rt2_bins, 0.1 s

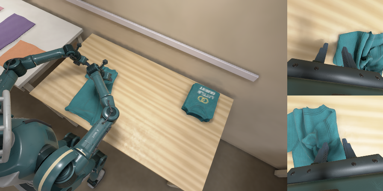R 610 8 881, 36 -4 -93, 23 -96 13, 40. L 642 230 869, 30 -4 -95, 8 -99 7, 40. Base. Camera 170 -491 1844, 42 20 -89, 49 -87 3

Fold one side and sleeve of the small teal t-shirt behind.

0 134 126 122 129 128 130 162 133 124 123 129 128 126 162 128 128 128
